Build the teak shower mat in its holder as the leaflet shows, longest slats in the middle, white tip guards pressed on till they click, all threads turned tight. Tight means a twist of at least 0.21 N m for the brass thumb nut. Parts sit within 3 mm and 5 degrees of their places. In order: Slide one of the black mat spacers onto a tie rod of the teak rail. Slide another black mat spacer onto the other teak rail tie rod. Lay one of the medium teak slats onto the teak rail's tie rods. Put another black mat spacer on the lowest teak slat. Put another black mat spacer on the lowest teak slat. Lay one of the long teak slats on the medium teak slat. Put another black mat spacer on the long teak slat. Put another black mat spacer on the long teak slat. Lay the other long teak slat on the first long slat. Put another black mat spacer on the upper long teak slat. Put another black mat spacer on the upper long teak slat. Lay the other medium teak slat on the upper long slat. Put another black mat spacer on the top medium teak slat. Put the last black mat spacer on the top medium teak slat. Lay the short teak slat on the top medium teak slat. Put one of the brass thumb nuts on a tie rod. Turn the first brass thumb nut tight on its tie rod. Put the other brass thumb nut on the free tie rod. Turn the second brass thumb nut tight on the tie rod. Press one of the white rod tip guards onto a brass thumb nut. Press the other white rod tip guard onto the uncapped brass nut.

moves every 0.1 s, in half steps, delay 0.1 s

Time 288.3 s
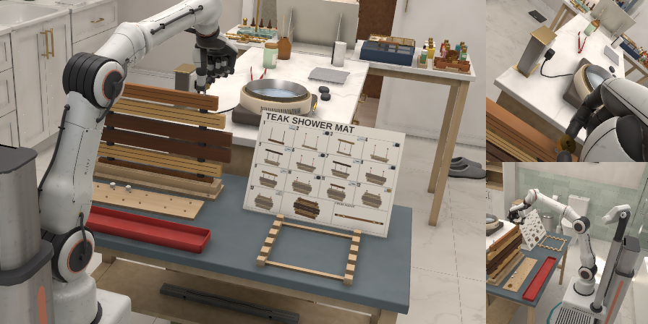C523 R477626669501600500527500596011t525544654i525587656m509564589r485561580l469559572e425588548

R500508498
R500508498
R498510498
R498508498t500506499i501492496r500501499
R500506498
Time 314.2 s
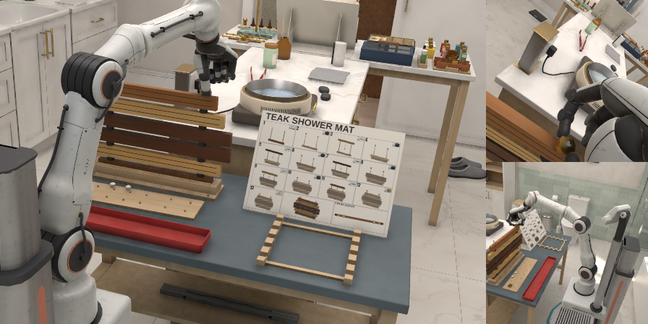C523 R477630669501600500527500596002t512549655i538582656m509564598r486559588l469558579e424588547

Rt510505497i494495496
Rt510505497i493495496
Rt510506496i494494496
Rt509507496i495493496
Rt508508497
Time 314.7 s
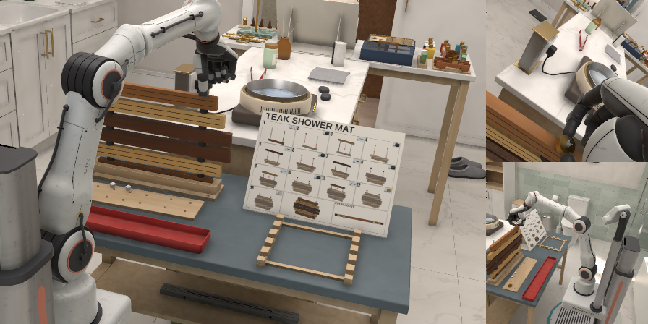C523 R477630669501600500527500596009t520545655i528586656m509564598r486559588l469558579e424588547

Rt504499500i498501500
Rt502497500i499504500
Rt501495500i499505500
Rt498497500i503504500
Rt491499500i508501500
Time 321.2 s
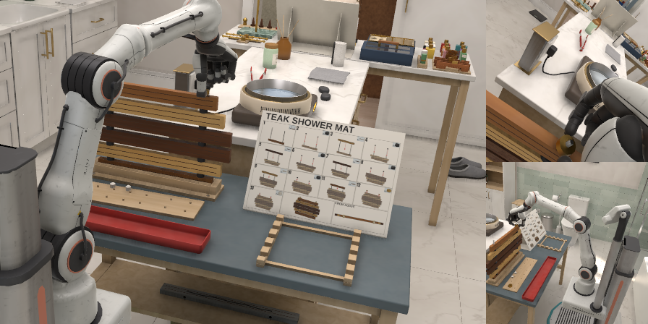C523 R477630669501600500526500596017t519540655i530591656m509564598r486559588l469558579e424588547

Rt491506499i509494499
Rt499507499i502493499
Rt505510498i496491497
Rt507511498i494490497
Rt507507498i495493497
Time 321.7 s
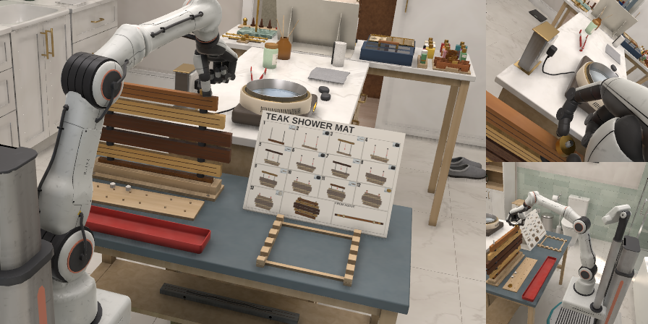C523 R477630669501600500527500596003t510549654i540582655m509564598r486559588l469558579e424588547

Rt507506498i495494497
Rt508505498i494494497
Rt509505497i494494496
Rt510505497i494494496
Rt510506496i494494496
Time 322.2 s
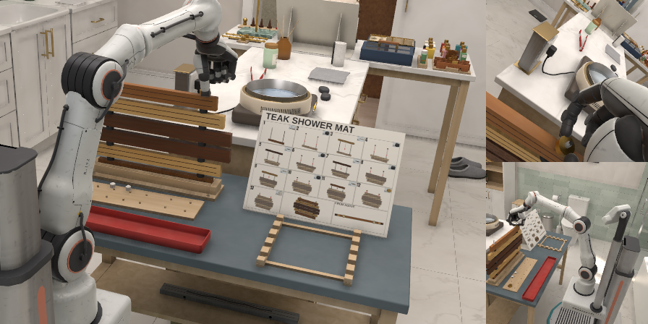C523 R477630669501600500527500596006t514546655i534583656m509564598r486559588l469558579e424588547

Rt510507497i494494497
Rt510508497
Ri498494497
Rt503498500i498503500
Rt501496500i499506500
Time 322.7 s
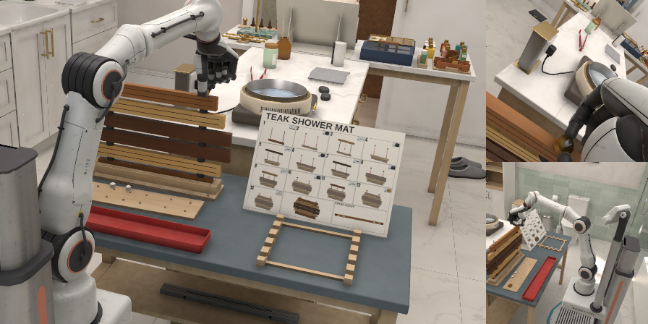C523 R478630669501600500527500596009t523544655i526585656m509564598r486559588l469558579e424588547

Rt500495500i500506500
Rt496497500i505503500
Rt490501500i511499500
Rt486505500i514495500
Rt487506500i511494500
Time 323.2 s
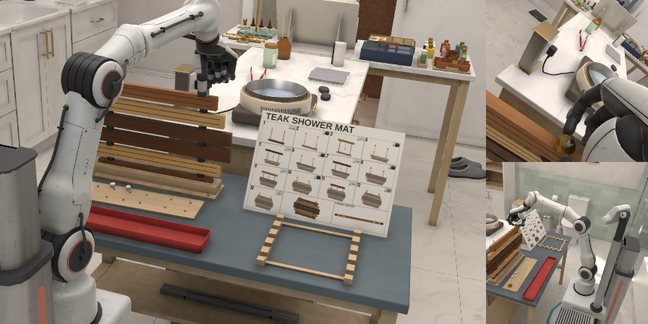C523 R477630669501600500526500596016t516540655i534590656m509564598r486559588l469558579e424588547

Rt495507499i504493499
Rt503509498i498492498
Rt507511498i494490497
Rt508507499
Ri495493497
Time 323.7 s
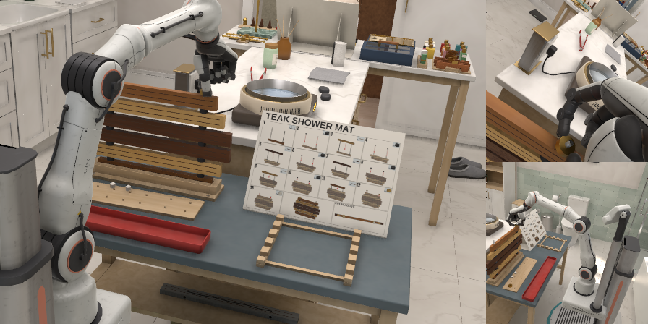C523 R477630669501600500527500596002t510550655i539582655m509564598r486559588l469558579e424588547

Rt508505498i495494497
Rt509505497i494494496
Rt510505497i494494496
Rt510506497i494494496
Rt510507496i494494496
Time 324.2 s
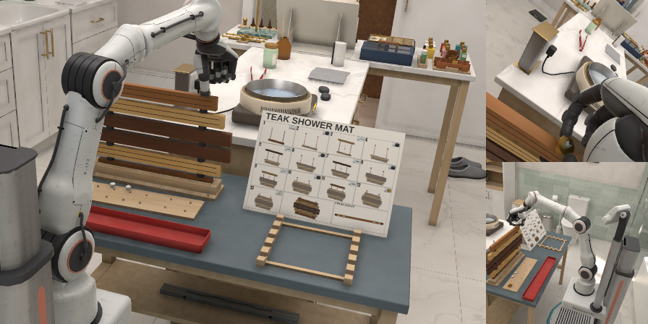C523 R477630669501600500527500596007t515546655i533584656m509564598r486559588l469558579e424588547

Rt510508496i495494496
Rt509508496
Rt504499500i498502500
Rt502496500i499504500
Rt501495500i499506500
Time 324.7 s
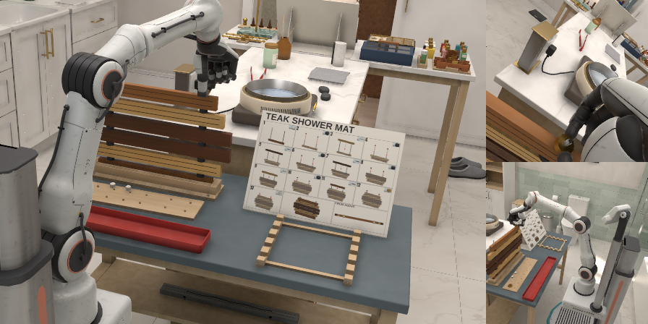C523 R478630669501600500527500596011t523544655i526587656m509564598r486559588l469558579e424588547

Rt498496500i502504500
Rt492499500i508501500
Rt487503500i513496500
Rt486506500i513494500
Rt492507500i507493500
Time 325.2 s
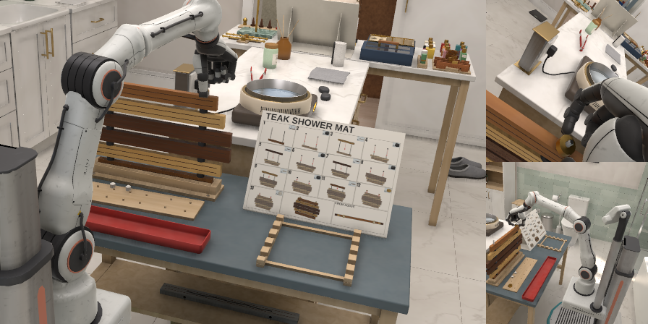C523 R477630669501600500526500596014t513541655i536589656m509564598r486559588l469558579e424588547

Rt500508499i500492499
Rt506510498i495491497
Rt507510497i494491496
Rt507507498i495493497
Rt507505498
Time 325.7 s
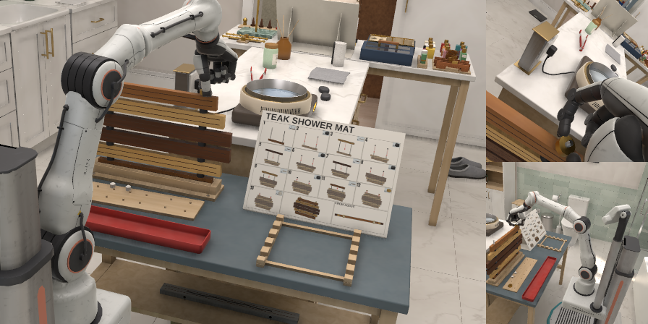C523 R477630669501600500527500596002t510550654i538582655m509564598r486559588l469558579e424588547

Rt509505498i495494497
Rt510505497i494494496
Rt510505497i493495496
Rt511506496i494494496
Rt510507496i495494496
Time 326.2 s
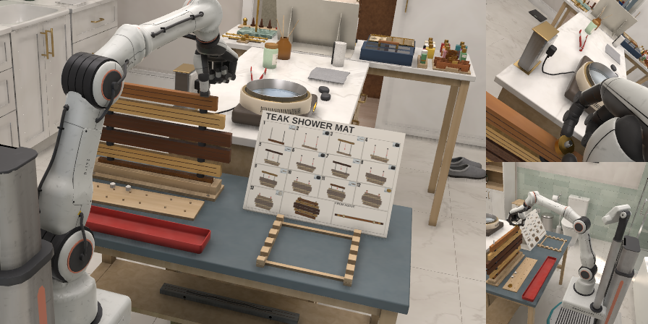C523 R477630669501600500527500596008t517545655i532584656m509564598r486559588l469558579e424588547

Rt509508497i496494497
hold
Rt502498500i498503500
Rt501495499i499506500
Rt500495500i501505500
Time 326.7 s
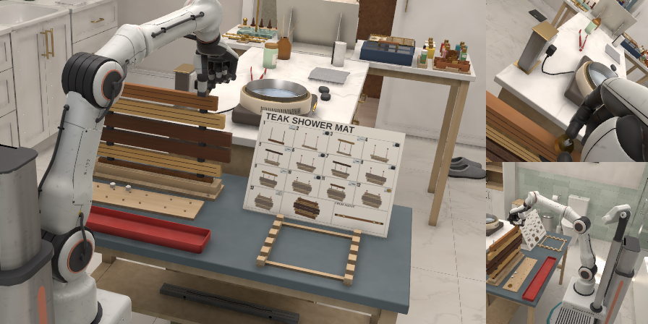C523 R478630669501600500527500596011t523543655i525587656m509564598r486559588l469558579e424588547

Rt495497500i506502500
Rt488502500i511498500
Rt486505500i514495500
Rt489507500i510494500
Rt497507499i503493499
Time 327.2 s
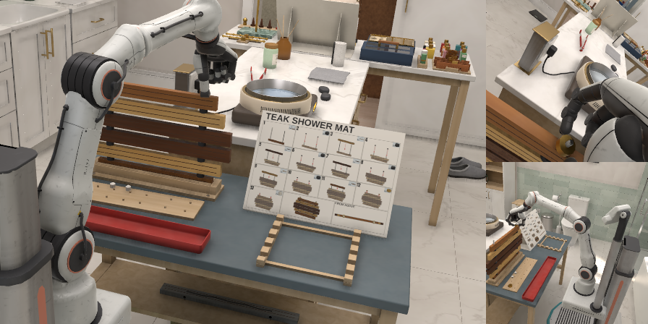C523 R477630669501600500526500596011t510543655i539587656m509564598r486559588l469558579e424588547

Rt504509499i497491498
Rt507510498i494490497
Rt507507499
Rt507506498i495494497
Rt508505497i495494496
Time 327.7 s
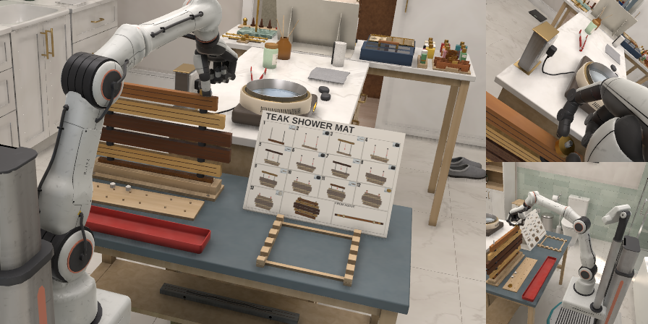C523 R477630669501600500527500596002t511549655i539581656m509564598r486559588l469558579e424588547

R498500498t509505497i494495496
Rt510506497i494495496
Rt511506497i494495496
Rt510507497i494494497
Rt510507497i495494497
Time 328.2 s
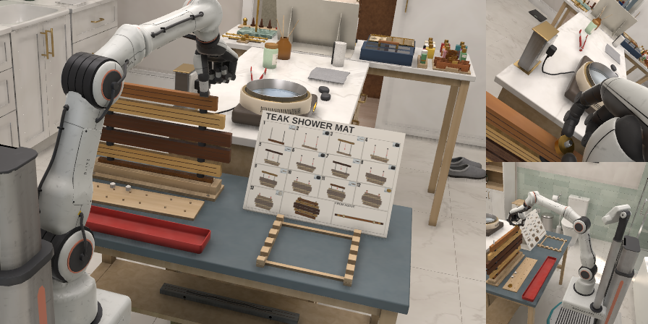C523 R477630669501600500527500596008t518545655i531585655m509564598r486559588l469558579e424588547

Ri497493497
Rt504498500i498502500
Rt502495500i499505500
Ri500506500
Rt497497500i504503500
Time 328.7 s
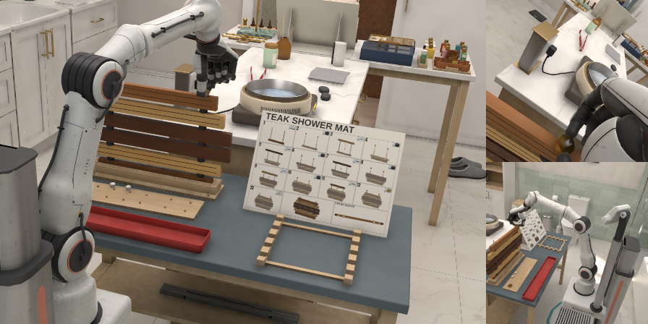C523 R477630669500600500527500596014t524541655i525589656m509564598r486559588l469558579e424588547

R500498498t490500500i509500500
Rt486504500i513496500
Rt487506500i512494500
Rt494507499i506493499
Rt501508498i499492498
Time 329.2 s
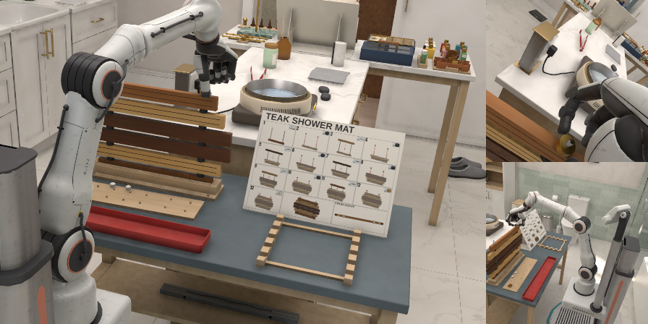C523 R477631669501600500526500596010t509544655i541586656m509564598r486559588l469558579e424588547

Rt506510498i494490497
Rt508508499i494492497
Rt507506499
Rt508506498i496494497
Rt509505497i495494496
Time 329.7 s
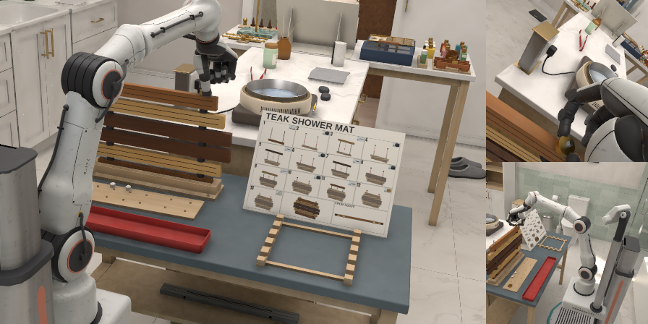C523 R477630669501600500527500596003t511549655i538582656m509564598r486559588l469558579e424588547

Rt510505497i494495496
Rt510505497i493495496
Rt510506497i493494497
Rt510507497i495494497
Rt509508497i497494497
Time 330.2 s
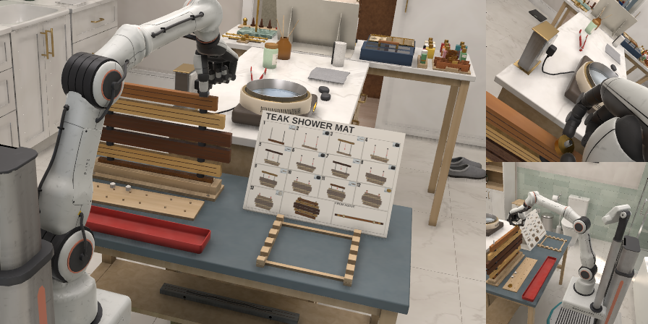C523 R478631669501600500527500596008t519545655i529585655m509564598r486559588l469558579e424588547

Rt504499500i497502500
Rt502497500i498504500
Rt501495500i499506500
Rt499496500i502504500
Rt493499500i507501500
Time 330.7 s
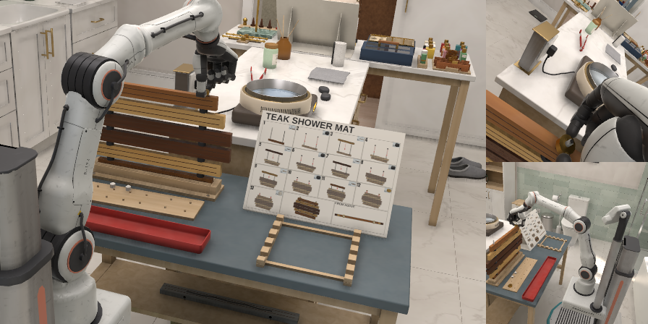C523 R477631669501600500526500596015t524540655i525590656m509564598r486559588l469558579e424588547

Rt487503500i512497500
Rt486506500i513494500
Rt491506500i509494500
Rt499507499i502493499
Rt505510498i496491497
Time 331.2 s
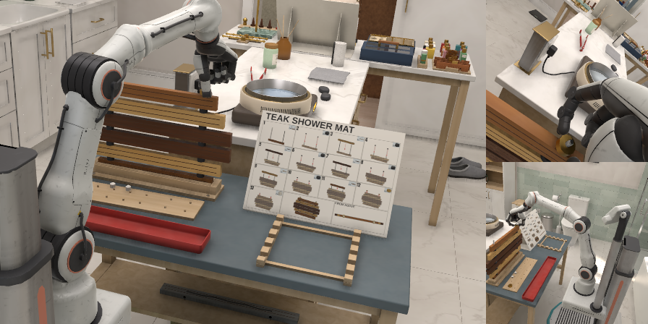C523 R477631669501600500526500596008t508545655i541585656m509564598r486559588l469558579e424588547

Rt507511497i494490496
Rt507507498i495493497
Rt507505498i495493497
Rt508505498i494494497
Rt509505497i494494496
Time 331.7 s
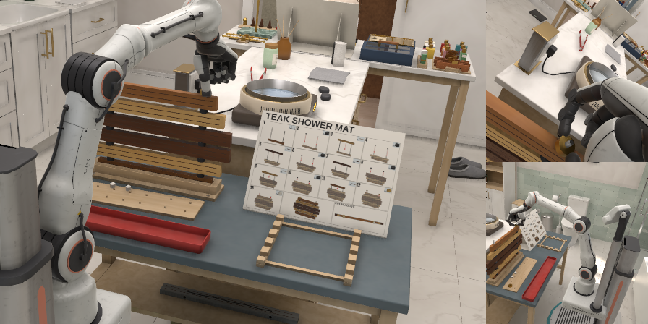C523 R477630669501600500527500596003t512549655i538582656m509564598r486559588l469558579e424588547

Rt510505497i494494496
Rt510506496i494494496
Rt510507497i494494497
Rt509508497
Rt508509497i498494497
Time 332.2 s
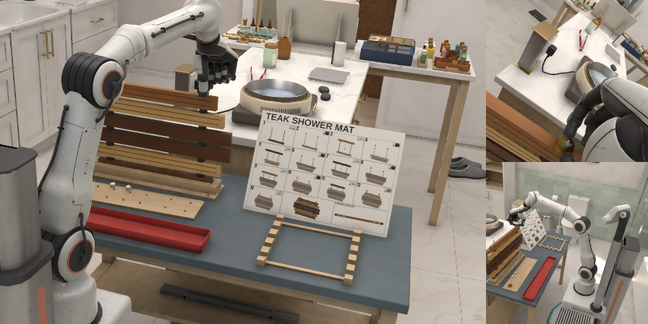C523 R478631669501600500527500596009t520544655i527585655m509564598r486559588l469558579e424588547

Rt503498499i498503500
Rt502495499i499506500
Rt500495500i500505500
Rt496497500i505503500
Rt489501500i510499500
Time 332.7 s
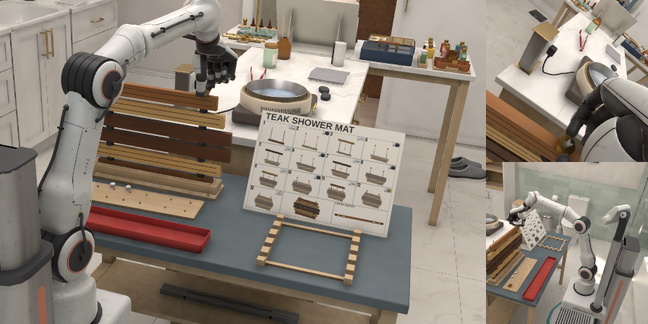C523 R477631669501600500526500596016t524540655i525591656m509564598r486559588l469558579e424588547

Rt486505500i514496500
Rt488506500i512494500
Rt495507499i504493499
Rt502509499i497491498
Rt507511498i494490497
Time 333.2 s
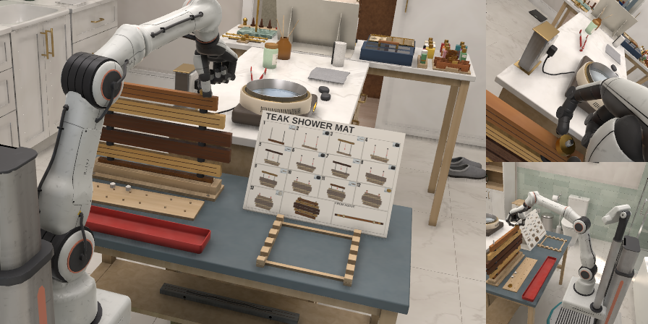C523 R477631669501600500526500596006t508547654i541584655m509564598r486559588l469558579e424588547

Rt508507499i495492497
hold
Rt508505498i495494497
R498500498t509505497i494495496
Rt510505497i494495496
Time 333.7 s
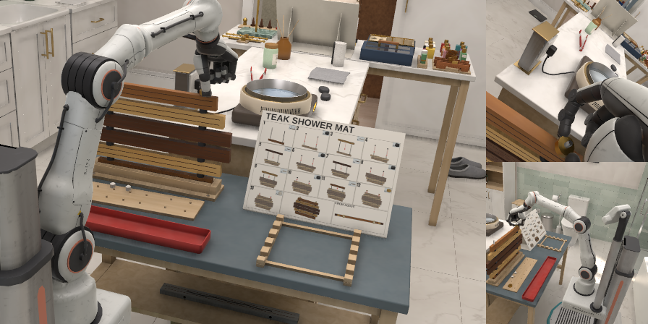C523 R477630669501600500527500596004t512548655i537582656m509564598r486559588l469558579e424588547

Rt511506497i494495496
Rt510506497i494494497
Rt510507497i495494497
Ri497494497
Rt504499500i497502500
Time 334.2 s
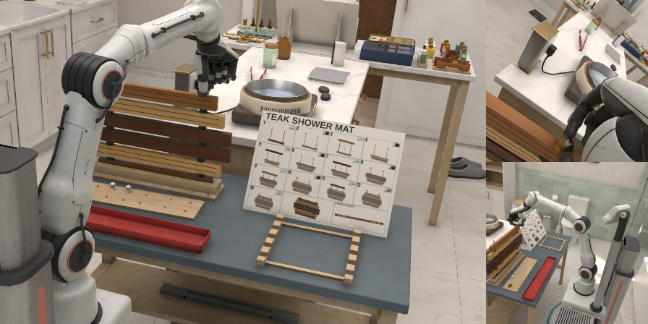C523 R478631669501600500527500596009t521545655i527585655m509564598r486559588l469558579e424588547

Rt502496500i498505500
Rt502494500i500506500
Rt498496500i503504500
Rt492499500i508500500
Rt486504500i512496500
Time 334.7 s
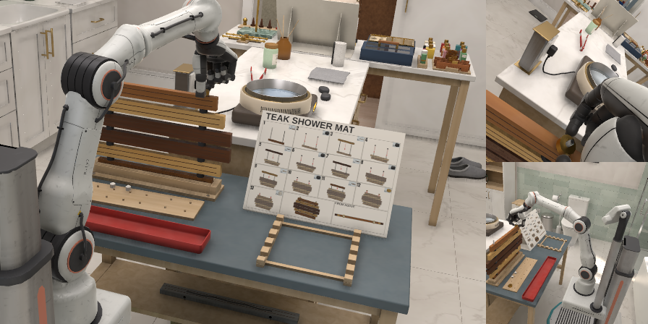C523 R477631669501600500526500596017t523539655i527591655m509564598r486559588l469558579e424588547

Rt486506500i513494500
Rt492507500i507494500
Rt500508499i500493499
Rt506510498i495490497
Rt507510497i494490496
